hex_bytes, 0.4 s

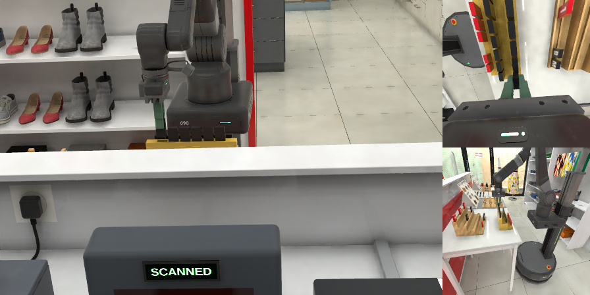R -188 598 1560, 0 100 0, -8 0 -100, 11. Base. Camera 751, -2 40 92, 100 5 0

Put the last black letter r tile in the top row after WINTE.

80680A888800800800EFB800800800
